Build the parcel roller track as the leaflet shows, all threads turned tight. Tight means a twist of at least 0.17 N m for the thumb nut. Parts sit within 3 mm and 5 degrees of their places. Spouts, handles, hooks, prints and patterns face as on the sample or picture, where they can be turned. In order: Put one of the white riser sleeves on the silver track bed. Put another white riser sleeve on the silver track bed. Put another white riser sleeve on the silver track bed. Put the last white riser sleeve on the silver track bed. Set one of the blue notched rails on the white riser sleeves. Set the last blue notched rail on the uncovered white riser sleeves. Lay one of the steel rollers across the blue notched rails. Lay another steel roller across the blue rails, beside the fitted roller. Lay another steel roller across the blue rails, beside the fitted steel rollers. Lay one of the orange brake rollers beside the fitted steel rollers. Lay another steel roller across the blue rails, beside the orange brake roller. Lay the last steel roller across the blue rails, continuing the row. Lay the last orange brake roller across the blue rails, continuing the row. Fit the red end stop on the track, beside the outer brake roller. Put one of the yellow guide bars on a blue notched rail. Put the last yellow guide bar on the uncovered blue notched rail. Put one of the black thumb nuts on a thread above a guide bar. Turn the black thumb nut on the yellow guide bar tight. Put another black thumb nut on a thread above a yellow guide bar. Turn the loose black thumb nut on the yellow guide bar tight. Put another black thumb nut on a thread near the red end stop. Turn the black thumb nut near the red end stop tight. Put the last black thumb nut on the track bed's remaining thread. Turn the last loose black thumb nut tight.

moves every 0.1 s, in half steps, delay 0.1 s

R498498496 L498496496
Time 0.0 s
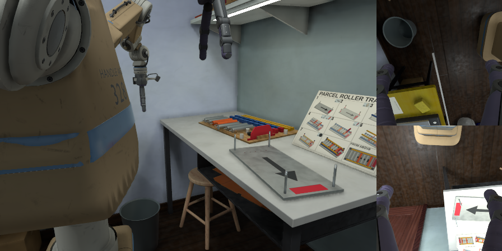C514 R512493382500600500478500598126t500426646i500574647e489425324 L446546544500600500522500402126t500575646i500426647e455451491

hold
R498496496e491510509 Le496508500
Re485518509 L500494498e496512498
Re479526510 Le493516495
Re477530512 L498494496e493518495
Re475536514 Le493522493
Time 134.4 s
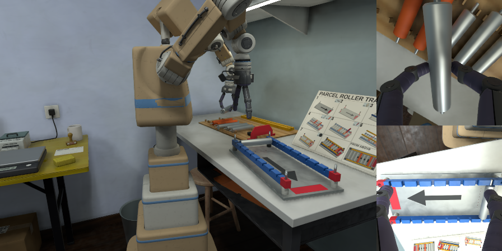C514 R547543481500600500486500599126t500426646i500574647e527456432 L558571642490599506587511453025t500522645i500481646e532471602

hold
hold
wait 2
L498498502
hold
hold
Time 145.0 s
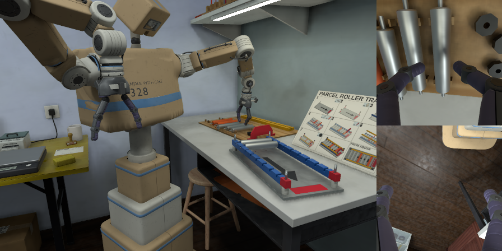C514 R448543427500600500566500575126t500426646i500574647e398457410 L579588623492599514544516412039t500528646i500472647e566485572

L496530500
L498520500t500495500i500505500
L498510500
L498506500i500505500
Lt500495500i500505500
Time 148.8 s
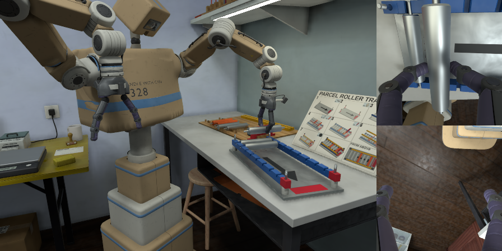C514 R448543427500600500566500575126t500426646i500574647e398457410 L580571516497599512523512403025t500521645i500479646e533472518

L499496470
L501498486
L500498496
hold
hold
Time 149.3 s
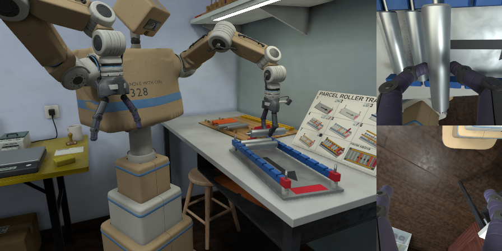C514 R448543427500600500566500575126t500426646i500574647e398457410 L581571508497599511521511403025t500521645i500479646e533475516

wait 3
L501496506
hold
L498498504
hold
hold
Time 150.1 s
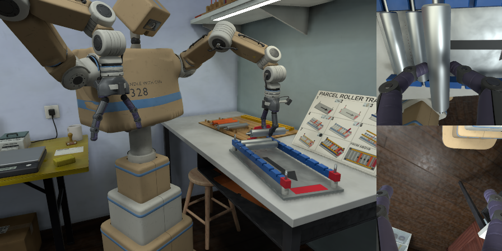C514 R448543427500600500566500575126t500426646i500574647e398457410 L581571508497599510521511403025t500521645i500479646e533475516

L498508502
L498520504
L498538504500502498500
L498550504
L496550502
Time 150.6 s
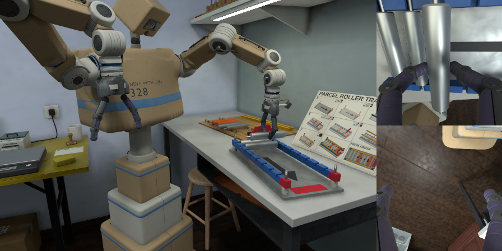C514 R448543427500600500566500575126t500426646i500574647e398457410 L581576508498599511520511403025t500521645i500479646e534478515

L498542502
L498532502
L498524504
L498516502
L500512502t500486495i500521492
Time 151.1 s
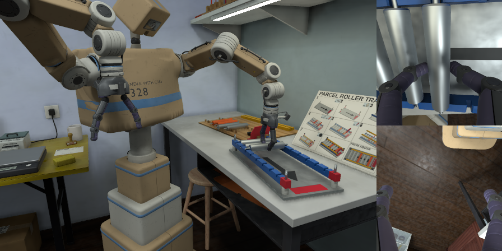C514 R448543427500600500566500575126t500426646i500574647e398457410 L580587508498599511520511403025t500521645i500479646e536486514

L500508502t500495499i500508498
L498504502t500501500i500499500e502516498
Lt500503500i500497500
Lt500503500i500496500
L498500504i500497500
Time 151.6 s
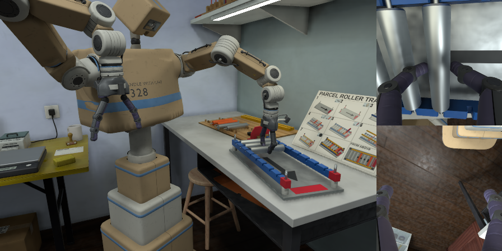C514 R448543427500600500566500575126t500426646i500574647e398457410 L581590508498599511520511403029t500523646i500478646e536488513

Li500497500
L498500504i500497500
Li500496500
L498498504
L498488504i500495501
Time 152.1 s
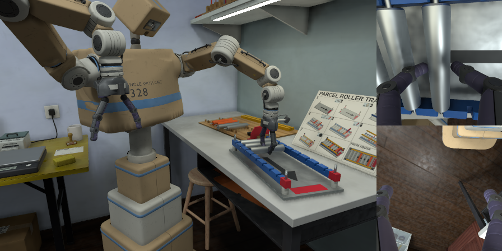C514 R448543427500600500566500575126t500426646i500574647e398457410 L581590508498599511520511403031t500525646i500477646e536489513

L498474504
L503456506498504500500
L507442509498508500500t500502500
L514438519496516498500t500503500
L520442526494526499500
